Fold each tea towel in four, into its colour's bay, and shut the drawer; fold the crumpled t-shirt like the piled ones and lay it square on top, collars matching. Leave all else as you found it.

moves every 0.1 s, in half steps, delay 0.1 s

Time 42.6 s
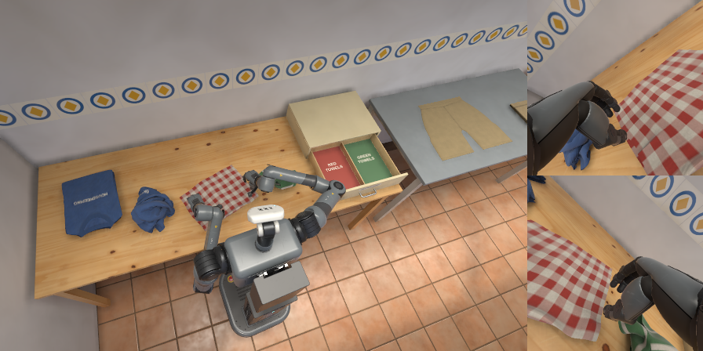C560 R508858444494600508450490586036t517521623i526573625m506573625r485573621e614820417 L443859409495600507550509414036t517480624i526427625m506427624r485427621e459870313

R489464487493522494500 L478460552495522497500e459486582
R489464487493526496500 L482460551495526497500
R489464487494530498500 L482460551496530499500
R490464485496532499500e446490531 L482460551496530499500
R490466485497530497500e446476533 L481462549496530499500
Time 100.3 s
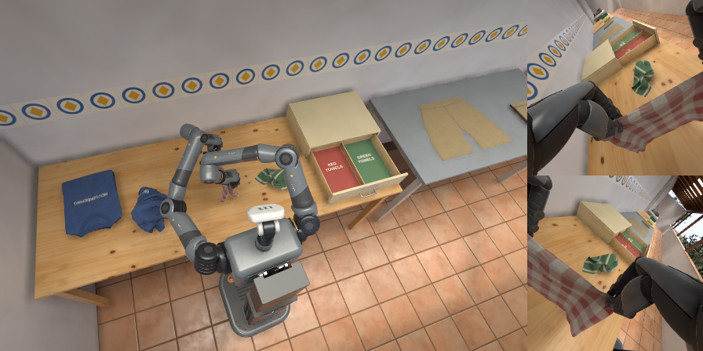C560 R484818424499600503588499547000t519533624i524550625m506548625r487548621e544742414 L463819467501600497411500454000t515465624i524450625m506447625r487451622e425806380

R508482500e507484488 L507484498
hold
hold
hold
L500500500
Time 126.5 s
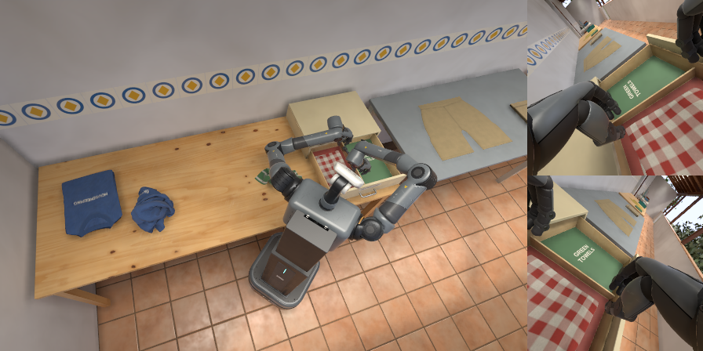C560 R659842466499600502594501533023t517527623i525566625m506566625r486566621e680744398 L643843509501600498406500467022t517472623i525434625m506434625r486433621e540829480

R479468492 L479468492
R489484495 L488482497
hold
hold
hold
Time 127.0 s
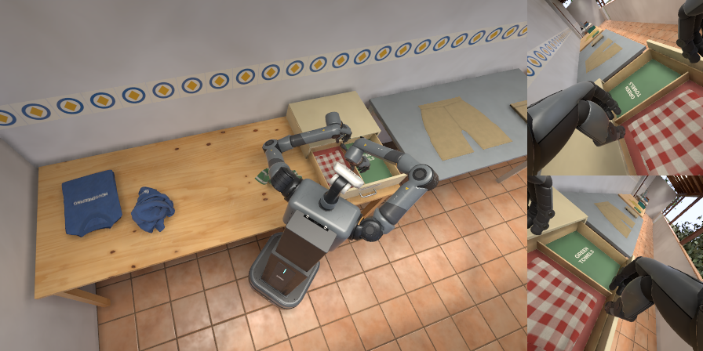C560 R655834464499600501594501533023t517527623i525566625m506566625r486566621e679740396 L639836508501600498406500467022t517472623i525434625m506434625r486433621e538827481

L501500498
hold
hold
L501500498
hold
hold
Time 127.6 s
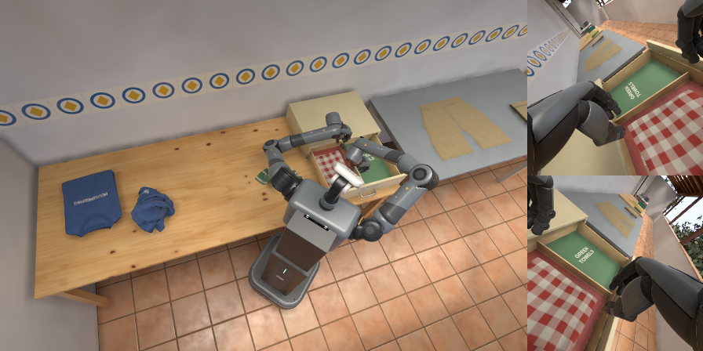C560 R655835464499600501594501533023t517527623i525566625m506566625r486566621e679741396 L639836507501600498406500467022t517472623i525434625m506434625r486433621e538827481

hold
B500500502
B499500510
B498500521
R498498501 B496500535
L496498501 B495500545
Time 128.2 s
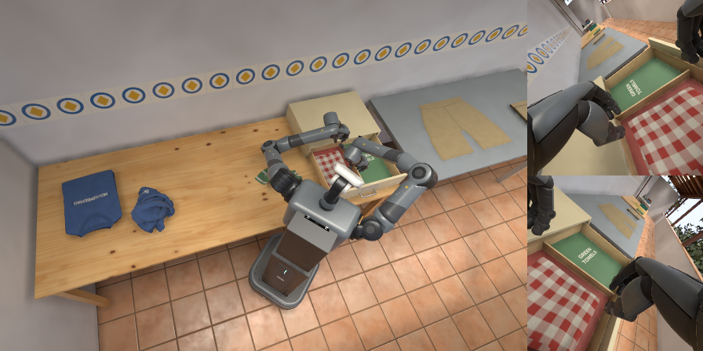C560 R652835466498600501593501537023t517527623i525566625m506566625r486566621e678741398 L634836509500600498407500464022t517472623i525434625m506434625r486433621e535827479

L494498500 B494500555
L496500501 B493500563
R498500499 B491499570
L498500499 B490499577
B490499582
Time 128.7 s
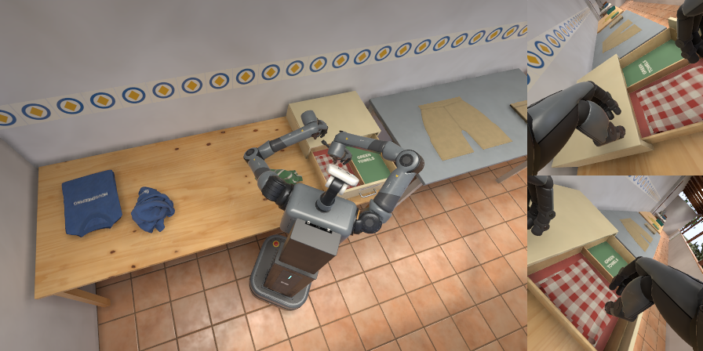C560 R628835475498600501583501555023t517527623i525566625m506566625r486566621e669741413 L602836513501600498417500445022t517472623i525434625m506434625r486433621e513827465

B490499585
B489499586
R500500500 L500500500500498500500 B489499585
L501498498 B490499583
B490499580
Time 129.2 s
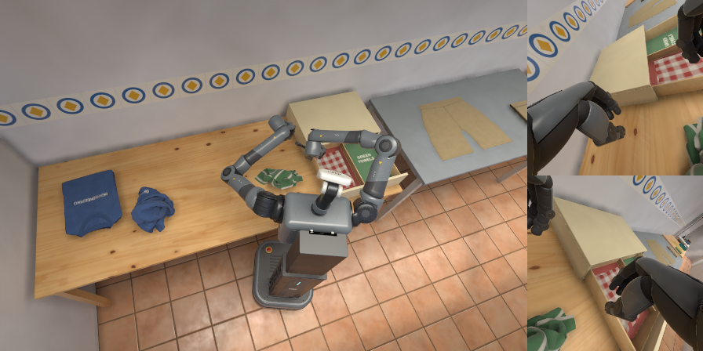C560 R592835479498600500564501577023t517527623i525566625m506566625r486566621e650741432 L556836508502600499437500422022t517472623i525434625m506434625r486433621e486827436

B490499574
L502500501 B491499567
B493500558
R504500501 B494500548
L504500501 B495500537
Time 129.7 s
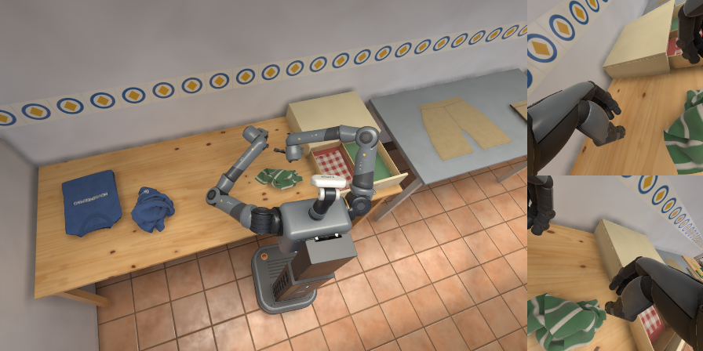C560 R563834474498600500543501590023t517527623i525566625m506566625r486566621e630741443 L521836493502600499458500409022t517472623i525434625m506434625r486433621e470827405

L504500501500502500500 B496500527
Re498494493 L504500501 B497500515
R504500501 L503500503
hold
R504500501
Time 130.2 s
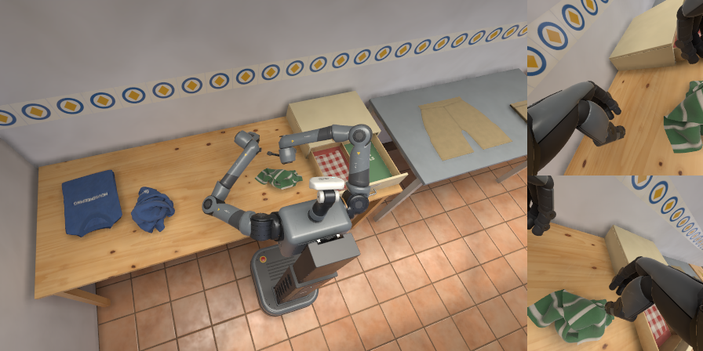C560 R556834472498600500536501593023t517527623i525566625m506566625r486566621e622740445 L512836488502600499464500407022t517472623i525434625m506434625r486433621e467827394

hold
hold
hold
R503504495500498500500t500498500i500502500m500502500r500502500 L495502497500494500500t500502500i500498500m500498500r500498500
R508508492500496500500t500493500i501507500m500507500r499507500 L489506495500486500500t500503500i500497500m500497500r500497500
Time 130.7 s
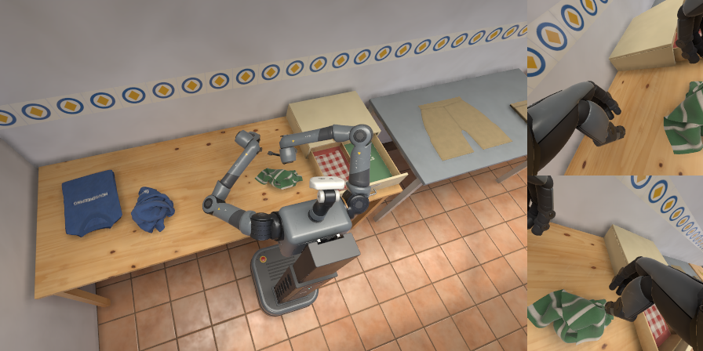C560 R556835472498600500537501593023t517527623i525566625m506566625r486566621e623740444 L513836488502600499464500407022t517472623i525434625m506434625r486433621e467827394

R514512487500494500500 L481510493500478500500
R517516484501492498500 L476514489499472502500m500499500
R517518482501492498500i500501500 L476516489499470502500
R515518481500492500500 L478516490502470501500
R515520483500492500500 L482518489502470501500
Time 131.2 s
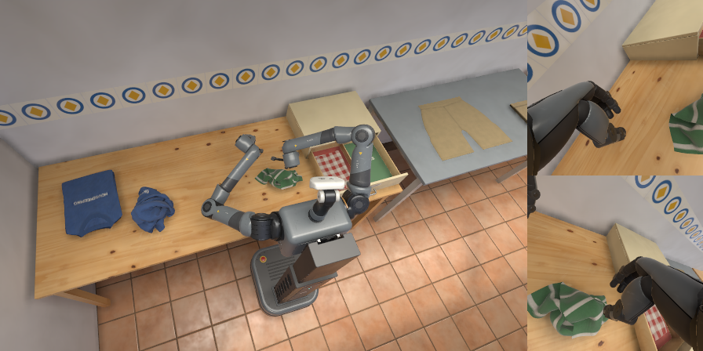C560 R560839468499600500531500595036t517521623i526573625m506573625r485573621e625740444 L507839486502600500486500401028t517475623i526431625m506431625r485431621e466829390

R515520483501492498500 L484520490499470502500
R513520483501492498500 L486520490499470502500
R511522482500492500500 L492520492499470502500
R509524482500492500500 L496522493499470502500
R509522482501492498500 L498522493500470500500
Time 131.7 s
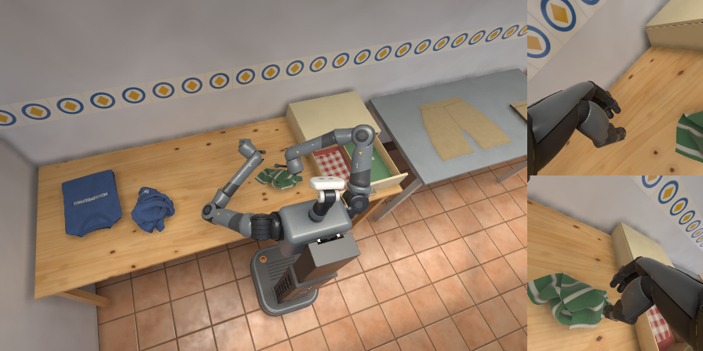C560 R563845463500600500523500597036t517520623i526573625m506573625r485573621e626740445 L504844483500600500514500401028t517475623i526431625m506431625r485431621e466833387

R507522481504492499500 L500524492500470500500
R505524481506492500500 L503526488500470500500
R505526481508492500500 L506528487500472500500
R508526479509492498500 L506528485500472500500
R508526479509492498500 L507530483500470500500
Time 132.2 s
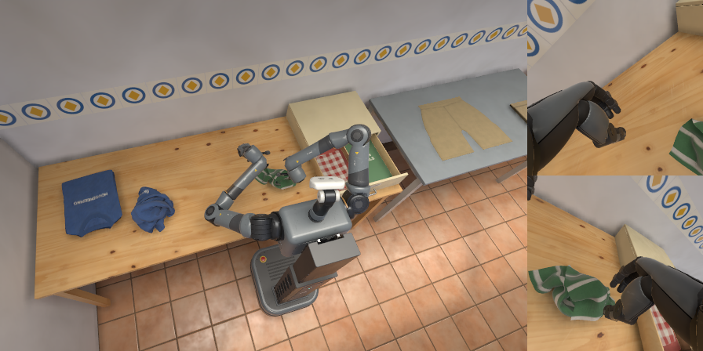C560 R565851458500600506516494599036t517520623i526573625m506573625r485573621e621741446 L504851481500600500541500409028t517475623i526431625m506431625r485431621e469837386

R505526481506492500500e463504498 L509532482499470502500
R505528481506492500500e461508498 L510534480499470502500
R505528481509490498500 L510534478500470500500
R507530483509492498500 L510536478500470500500
R507530483508492500500 L510536478500472500500
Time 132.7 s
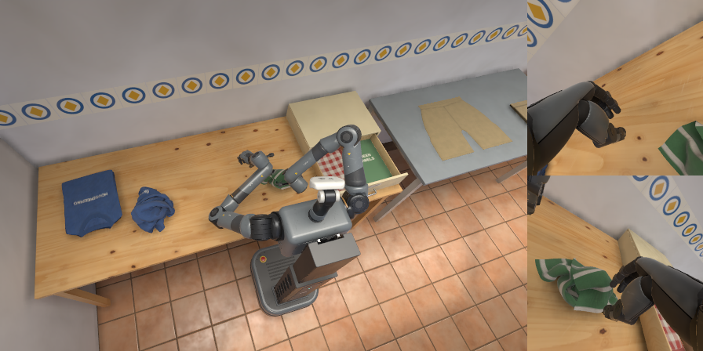C560 R567859453501599513508487599036t517520623i526573625m506573625r485573621e611744446 L506860475500600501565500424028t517475623i526431625m506431625r485431621e474843386

R504526486506494500500 L511532480498476499500
R503518490504496499500 L508524484498482499500e511508499
R502508494 L505512491500490500500
R501502496502498501500
L502500501
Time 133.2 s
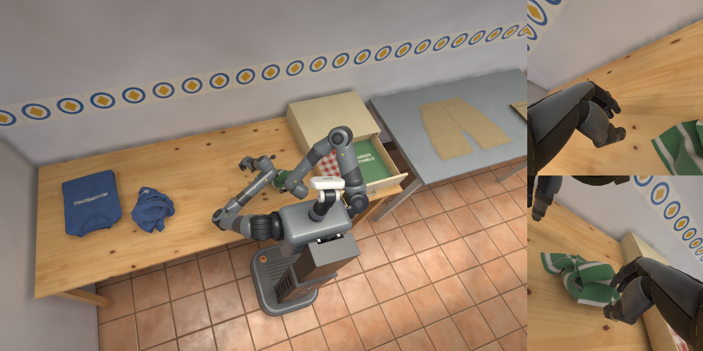C560 R567864451501598517504483598036t517520623i526573625m506573625r485573621e603748446 L508866471500600500577500436028t517475623i526431625m506431625r485431621e477846385

hold
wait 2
L498500499
hold
hold
L500500500
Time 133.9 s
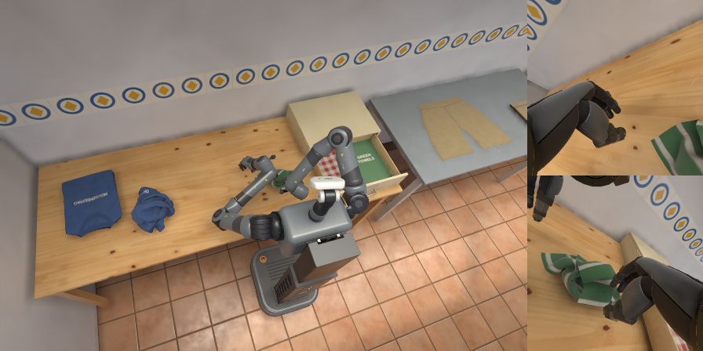C560 R567864451500598518503482598036t517520623i526573625m506573625r485573621e603748446 L508866471500600500577500436028t517475623i526431625m506431625r485431621e477846385

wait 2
R512492507498498499500 L504500501
R527482515498494499500 L510502501
R540472521498492499500 L518504501500498500500
R546466523498490499500 L522508502
R545464524498488499500 L522512502500498500500
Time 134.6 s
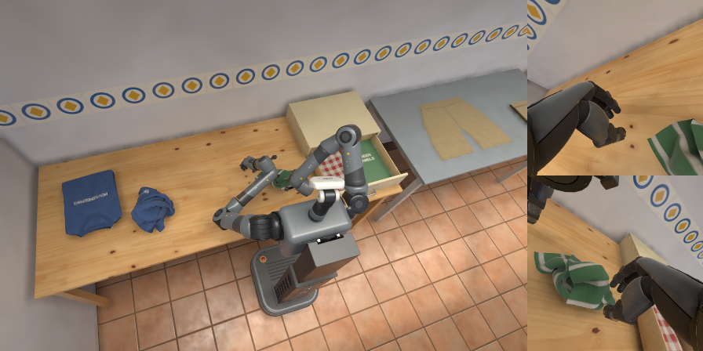C560 R574859454500599516499484599036t517520623i526573625m506573625r485573621e611743445 L511867471500600500577500436028t517475623i526431625m506431625r485431621e479847386

R543466524498488499500 L523516500500498500500
R541470523496488499500 L521520499500498500500
R536474520496488499500e564464455 L523522500500498500500
R532476521498488499500e470430409 L525528500500496500500
R527476524502492501500e408422387 L523532500
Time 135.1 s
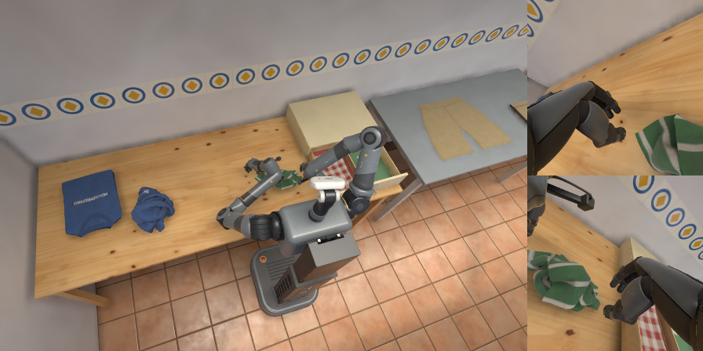C560 R585851460498599513487486598036t517520623i526573625m506573625r485573621e632733437 L517872472500600500578500438028t517475623i526431625m506431625r485431621e482849387

R514480516502496499500e429454423 L521542497
R505492503501500498500 L521550497500498500500
R507502504499504498500e512504509 L518534501
R505502503500500500500e498502499
hold
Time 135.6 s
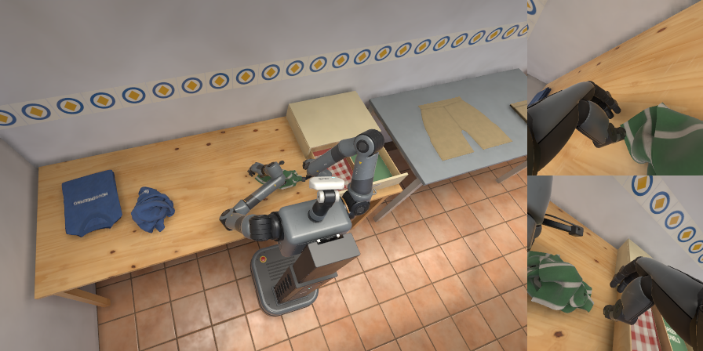C560 R588849463498599514485486598036t517520623i526573625m506573625r485573621e621723422 L522882471499600500580500440028t517475623i526431625m506431625r485431621e486852387

R495498497
hold
hold
L506510502
L506518502
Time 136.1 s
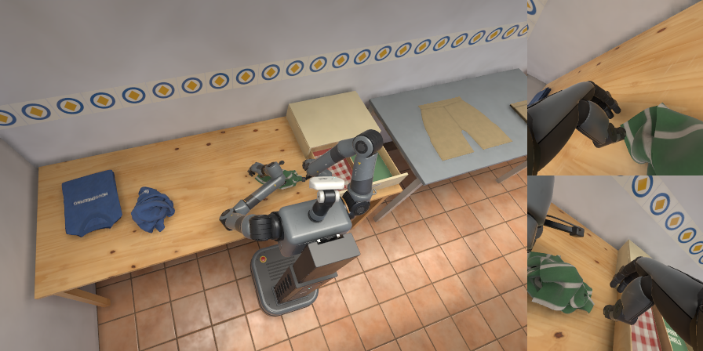C560 R587848463498599514484486598036t517520623i526573625m506573625r485573621e619722421 L522882471500600500580500439028t517475623i526431625m506431625r485431621e486852387

L504520499
L504518499502500501500
L504512499
hold
hold
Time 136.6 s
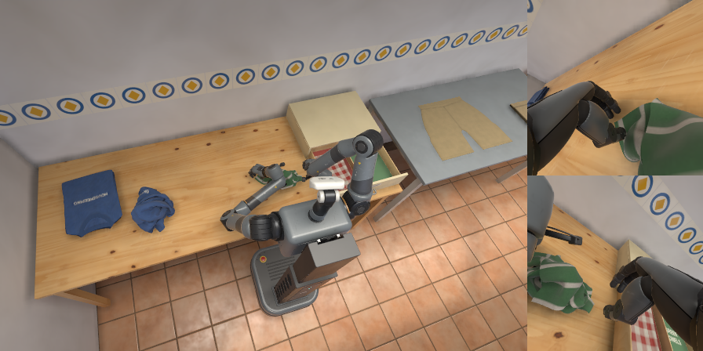C560 R587848463498599514484486598036t517520623i526573625m506573625r485573621e619722421 L523886471499600501580501440028t517475623i526431625m506431625r485431621e487853386

hold
L498502499
L498512499
L500522500
L500518500
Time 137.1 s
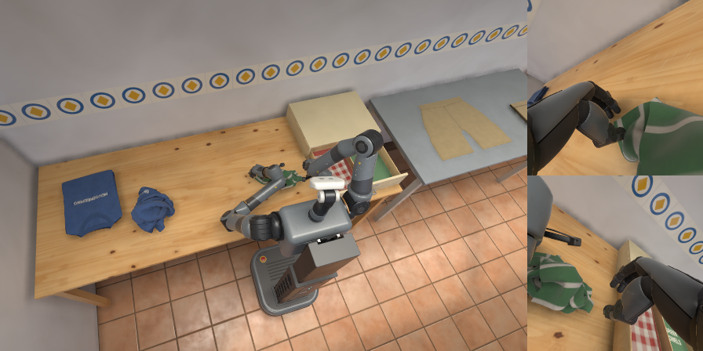C560 R587848463498599514484486598036t517520623i526573625m506573625r485573621e619722421 L523888471499600501580501439028t517475623i526431625m506431625r485431621e487853386

L500510500
L500506500
L500506500
L500508500
hold
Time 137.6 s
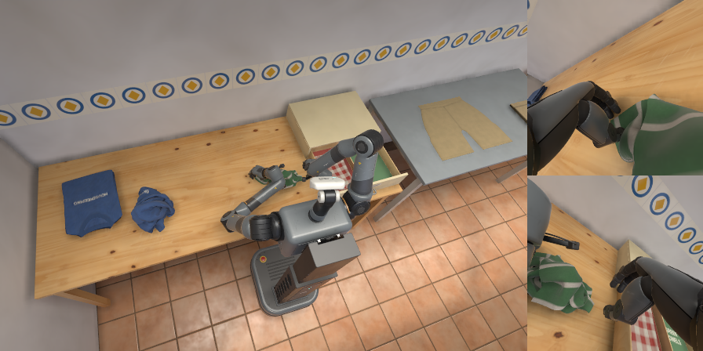C560 R587848463498599514484486598036t517520623i526573625m506573625r485573621e619722421 L523890471499600501580501439028t517475623i526431625m506431625r485431621e488854385

Lt500501501
Lt501501501
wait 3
Lt501496500i499505500m500505500r500505500
L500506500
Lt500495500i499506500m500505500r500505500
Lt500495500i499506500m500505500r500505500
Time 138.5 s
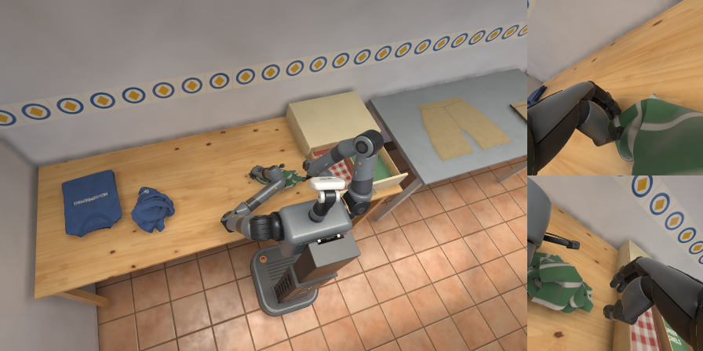C560 R588848463498599514484485598036t517520623i526573625m506573625r485573621e619722421 L524890471500600501580501439022t517473624i525435625m506435625r486435621e488854385

Li499506500m500505500r500505500
Lt501495500i499506500m500505500r500505500
Lt501495500i499506500m500505500r500505500
Lt501494500i499506500m500505500r500505500
Lt500494500i499507500m500505500r500505500
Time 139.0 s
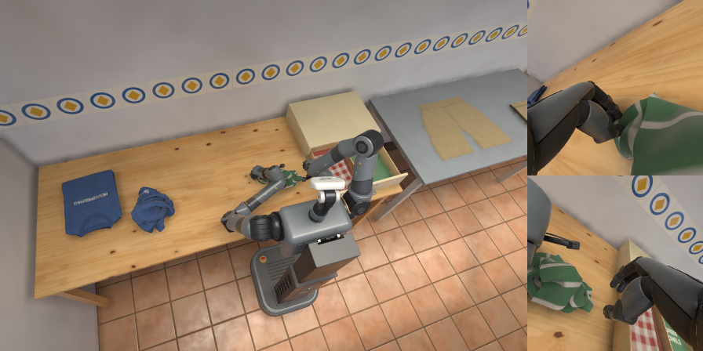C560 R588848463498599514484485598036t517520623i526573625m506573625r485573621e619722421 L524890472500600501580501439009t516469624i524443625m506442625r486442621e488854385

Lt500493499i499507499m500506499r500505500
Lt500493500i499507499m500506500r500505500
Lt501493500m500506500r500505500
Lt501498500m500506500r500505500
Lt502483494i499510496m500506497r500504500
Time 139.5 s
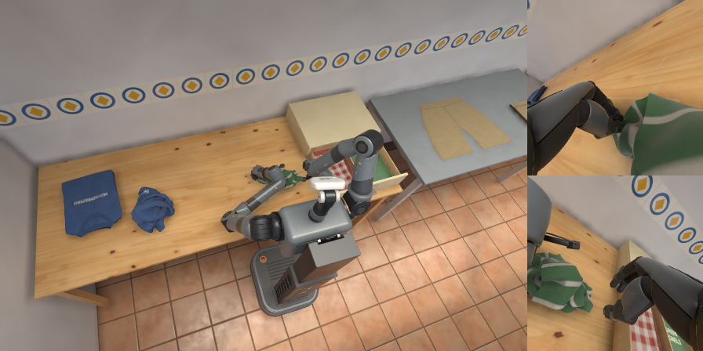C560 R588848463498599514484485598036t517520623i526573625m506573625r485573621e619722421 L524890472500600501580501439000t516465625i524450625m506448626r487449621e488854385

Lt504469487i499517492m500510494
Lt506458479i498522488m500512492
L499506498i498522489m500511494
Lt506460480m500511494
L498504499
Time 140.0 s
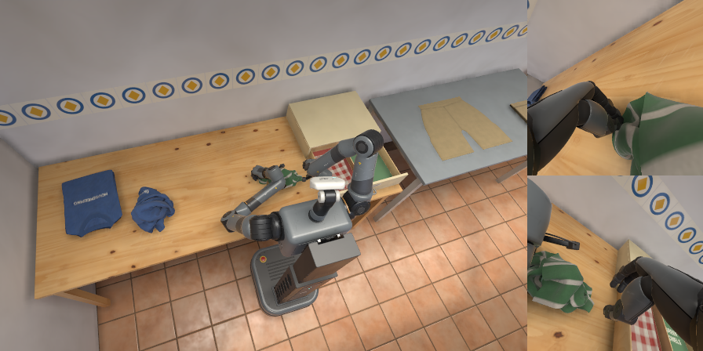C560 R588848463498599514484486598036t517520623i526573625m506573625r485573621e619722421 L524890471499600501580501439000t515460624i523453624m506451624r487452621e488854385

hold
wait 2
R497500505e512504509 L492492500500502500500
R495500511e526508519 L487480503498504499500
R493500517e533512523 L480464505498506499500
R492500521e533512523 L476456506500510500500
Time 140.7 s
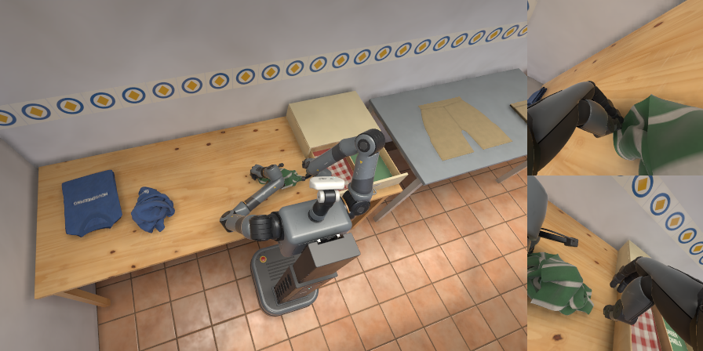C560 R587848464498599514484486598036t517520623i526573625m506573625r485573621e622723423 L522887472500600500578500438000t515459623i523454624m506451625r487452621e487853385

R492500521e526512519 L472454505500512500500t507465481
R492500521e518506517 L470454502500510500500
R493498519498500499500e513506512 L468456504500510500500
R493498517e510504509 L468460504499510502500
R494500515 L466462503499508502500
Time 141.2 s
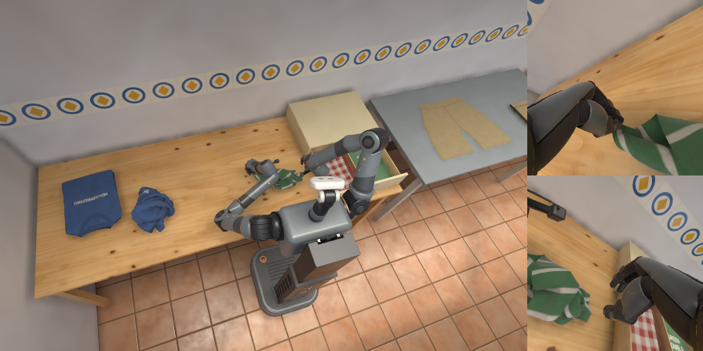C560 R585848470498599513484486598036t517520623i526573625m506573625r485573621e628726428 L514875473500600500572500431000t514459623i523454623m506451625r487452621e480849385

R492498514498502501500 L464462503502508501500
R490498514e504504507 L462464502502508501500
R488498513498502499500e510508511 L462466502501508502500
R490498514498504499500e511510511 L460466504501508502500
R491498512e510508511 L458466503501508502500
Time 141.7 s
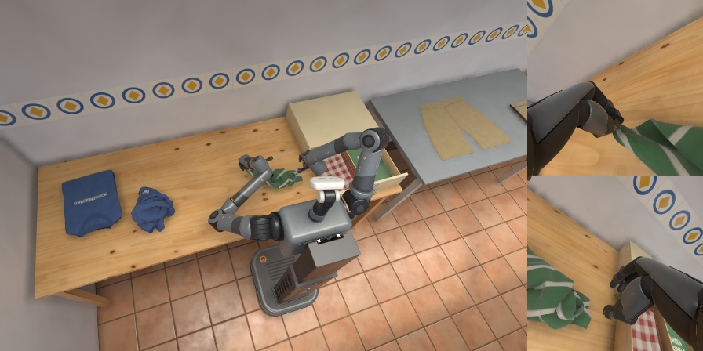C560 R583848474499599512485488598036t517520623i526573625m506573625r485573621e629727430 L504866474499600502566502425000t514459623i523454623m506450625r487452621e474844382

R489498511498502499500e510508511 L456468503501508502500
R489498510498502499500e509510513 L456470501502510501500
R489496510498502499500e511510513 L454472500502510501500
R488496507498502499500e510510511 L452472502501508502500
R488498507498504501500e508510510 L452472502501508502500
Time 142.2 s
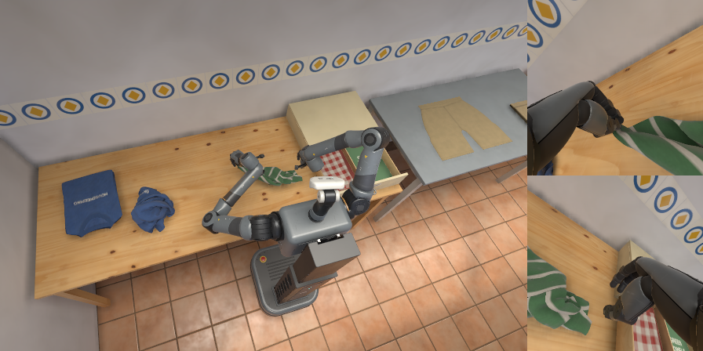C560 R580847477499599510488490599036t517520623i526573625m506573625r485573621e632730433 L492857475498600503560504420000t514459623i523454623m506450625r487452621e467839378

R488498505e508510510 L452474502502508501500
R491496504500502500500e510510511 L458480501502506501500
R493498502e511510511 L467486499499504502500
L482492499
L494498500500502500500
